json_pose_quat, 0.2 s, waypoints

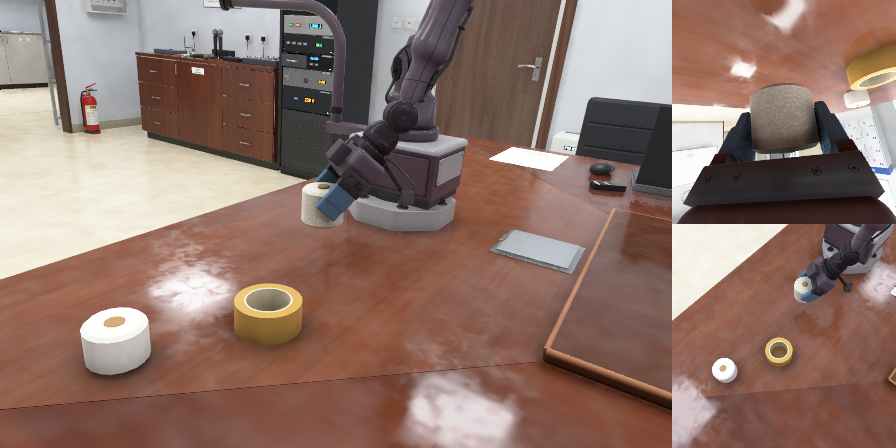R 338 23 117, 46 -44 -77, 69 73 0, 69. Camera 967 458 374, -78 -51 -36, -56 82 6
{"arm": {"position": [0.338, 0.023, 0.117], "rotation": [0.314, 0.348, 0.874, -0.126], "gripper": 0.069}}

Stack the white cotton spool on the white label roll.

{"arm": {"position": [0.391, 0.019, 0.125], "rotation": [0.324, 0.301, 0.890, -0.111], "gripper": 0.059}}
